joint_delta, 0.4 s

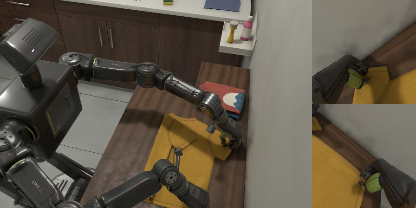R joints 81 30 -77 78 -127 70 -130, 645 -148 16, 1 1 -100, 100 0 1, 11, tips 15 33 124, 21 59 126, 4 58 126, -13 60 121, -28 62 109. L joints 86 13 -82 38 65 -58 30, 734 148 16, 0 0 -100, -100 0 0, 13, tips 15 -33 124, 21 -62 125, 4 -60 125, -13 -58 122, -28 -62 109. Torso joints 328. Base. Camera 624 -614 933, -18 70 -70, 97 26 1

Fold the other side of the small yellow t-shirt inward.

R496509498521495505512489t500507500i500491500m500490500r500492500l501492500 L496520496543492490524487t500492500i500508500m500508500r500510499l500508500 B500500500
